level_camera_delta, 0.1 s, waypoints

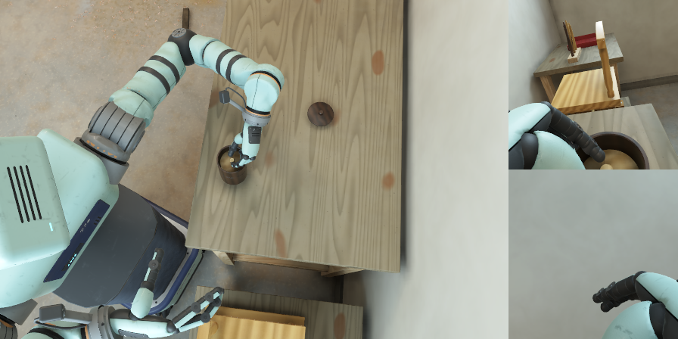R -93 570 26, 53 8 84, 85 -4 -53, 81, tips 13 -10 103, 18 89 104, 3 90 105. L -50 925 316, -51 85 -15, -27 0 96, 7, tips 15 -26 104, 14 -53 105, 5 -37 53. Camera 1893, 0 95 30, 100 0 0

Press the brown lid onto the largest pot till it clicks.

R500500500500500500500 L504480502500500501508t499507500i499493500m500501505
